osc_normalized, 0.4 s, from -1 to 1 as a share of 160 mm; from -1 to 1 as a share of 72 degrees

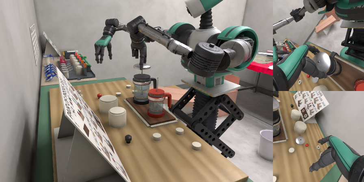R 512 -278 225, 0 0 -100, 77 64 0, 96, tips 15 -9 124, 24 101 126, 6 103 126, -10 41 66, -22 39 60. L 385 -46 234, -2 0 -100, 51 86 -1, 81, tips 15 2 125, 24 -94 126, 6 -94 125, -10 -42 56, -22 -42 51. Base. Camera 799 831 466, -38 -85 -36, -92 40 1

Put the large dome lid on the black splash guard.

[0.000, 0.000, 0.000, 0.000, 0.000, 0.000, -1.00, 0.000, 0.000, 0.000, 0.000, 0.000, 0.000, 0.000, 0.000, 0.000, 0.000, 0.000, 0.000, 0.000, 0.000, 0.000, -0.005, 0.003, -0.067, 0.000, 0.000, 0.000, -0.37, 0.000, 0.000, 0.000, 0.000, 0.000, 0.000, 0.000, 0.000, 0.000, 0.000, 0.000, 0.000, 0.000, 0.000, 0.000, 0.000, 0.000, 0.000]
